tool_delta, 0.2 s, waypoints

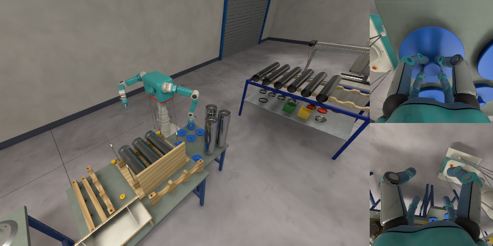R -825 1118 1724, 0 100 0, 98 0 22, 79, tips 0 -46 123, 47 0 123, 0 46 123, -47 0 123. L 23 1432 1659, -2 100 -1, 100 2 -4, 19, tips 0 17 121, 16 0 121, 0 -16 121, -17 0 122. Base. Camera 1464, -3 64 77, 100 4 0

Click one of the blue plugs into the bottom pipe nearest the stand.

R500500500500500500501t500500500i500500500m500500500r500500500 L497489472499500502485t500478486i472500481m500529478r532500476 B500500500
